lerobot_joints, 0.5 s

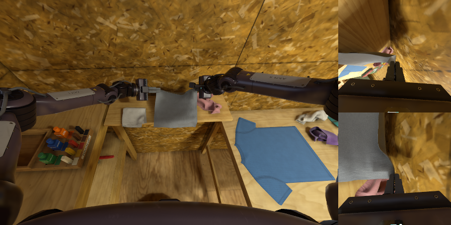R joints 94 38 -117 84 -26 -17 35, 709 -161 1124, 69 19 -70, 71 3 71, 2. L joints 84 35 -120 67 11 27 -143, 691 63 1129, 42 -82 -39, 71 3 70, 2. Torso joints 931. Base. Head 0 52. Camera 134 0 1635, 62 0 -79, 0 -100 0
{"right_j1.pos": 94.4, "right_j2.pos": 38.3, "right_j3.pos": -116.7, "right_j4.pos": 83.8, "right_j5.pos": -26.1, "right_j6.pos": -17.0, "right_j7.pos": 35.2, "right_grip.pos": 2, "left_j1.pos": 83.6, "left_j2.pos": 34.7, "left_j3.pos": -119.8, "left_j4.pos": 67.4, "left_j5.pos": 11.4, "left_j6.pos": 27.2, "left_j7.pos": -143.5, "left_grip.pos": 2, "t1.pos": 930.8, "forward.pos": 0.0, "left.pos": 0.0, "turn_left.pos": 0.0, "pan.pos": 0.0, "tilt.pos": 51.6}

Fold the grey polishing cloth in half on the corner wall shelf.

{"right_j1.pos": 92.2, "right_j2.pos": 37.0, "right_j3.pos": -116.9, "right_j4.pos": 81.2, "right_j5.pos": -24.1, "right_j6.pos": -16.8, "right_j7.pos": 34.2, "right_grip.pos": 0, "left_j1.pos": 82.0, "left_j2.pos": 33.5, "left_j3.pos": -119.9, "left_j4.pos": 65.6, "left_j5.pos": 11.6, "left_j6.pos": 26.1, "left_j7.pos": -144.1, "left_grip.pos": 0, "t1.pos": 930.9, "forward.pos": -0.2, "left.pos": -0.2, "turn_left.pos": 0.0, "pan.pos": -0.1, "tilt.pos": 51.6}
